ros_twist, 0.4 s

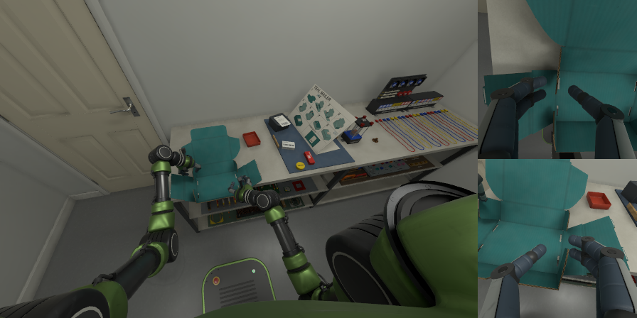R 510 -96 127, 85 6 -53, 17 -97 17, 34, tips 0 -26 146, 12 25 147, -12 25 147. L 635 138 112, 23 -4 -97, -3 -100 3, 33, tips 0 26 145, 12 -25 146, -12 -25 146. Base. Head -12 52. Camera 107 -15 843, 60 -13 -79, -21 -98 0

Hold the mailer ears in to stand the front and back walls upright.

right_twist: {linear: {x: -0.015, y: -0.014, z: -0.039}, angular: {x: 0.20, y: 0.08, z: -0.23}}
right_gripper: {position: 0.034}
right_thumb: {thumb_x: 0.000, thumb_y: 0.000, thumb_z: 0.000}
right_index: {index_x: 0.000, index_y: 0.000, index_z: 0.000}
right_middle: {middle_x: 0.000, middle_y: 0.000, middle_z: 0.000}
left_twist: {linear: {x: 0.000, y: 0.001, z: 0.001}, angular: {x: 0.00, y: 0.00, z: 0.00}}
left_gripper: {position: 0.034}
left_thumb: {thumb_x: 0.000, thumb_y: 0.000, thumb_z: 0.000}
left_index: {index_x: 0.000, index_y: 0.000, index_z: 0.000}
left_middle: {middle_x: 0.000, middle_y: 0.000, middle_z: 0.000}
cmd_vel: {linear: {x: 0.000, y: 0.000}, angular: {z: 0.000}}
head: {pan: 0.00, tilt: 0.00}
